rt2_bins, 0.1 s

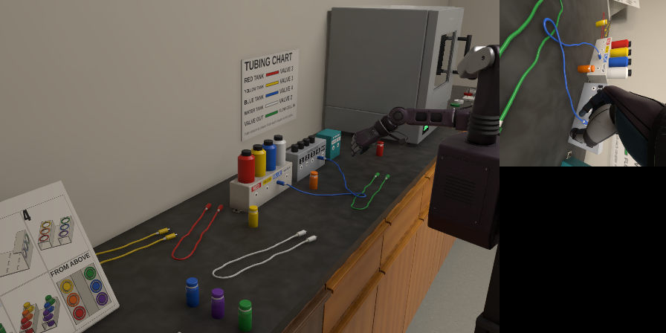R 585 -308 95, 59 -22 -78, 26 96 -8, 13, tips 12 21 104, 13 57 106, 5 37 62, -8 34 55, -18 33 50. Base. Camera -358 1093 653, 69 -63 -35, -68 -74 1

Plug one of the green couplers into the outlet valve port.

0 128 127 128 128 128 128 214 128 128 128 128 128 128 128 128 128 128 128 128 128 128 128 128 130 127
